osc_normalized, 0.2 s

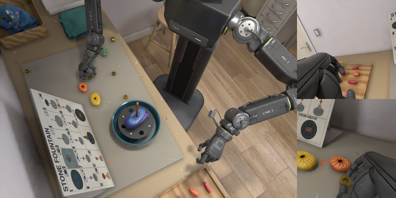R 455 -335 31, 24 47 -85, 89 -46 0, 8, tips 15 24 91, 15 52 92, 6 37 56, -8 33 50, -18 33 46. L 550 303 193, 39 -34 -86, -91 -25 -32, 20, tips 14 -17 91, 14 -62 91, 5 -36 62, -8 -34 55, -18 -33 50. Base. Camera 884 227 1068, -43 -21 -88, -55 83 7

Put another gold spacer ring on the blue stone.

[0.054, 0.262, 0.185, 0.004, 0.011, 0.042, 1.00, 0.000, 0.000, 0.000, 0.000, 0.000, 0.000, 0.000, 0.000, -0.009, 0.000, -0.001, -0.007, -0.001, 0.000, -0.008, 0.000, 0.000, 0.000, 0.000, 0.000, 0.000, 0.49, 0.000, 0.000, 0.000, 0.000, 0.000, 0.000, 0.000, 0.000, 0.000, 0.000, 0.000, 0.000, 0.000, 0.000, 0.000, 0.000, 0.000, 0.000]
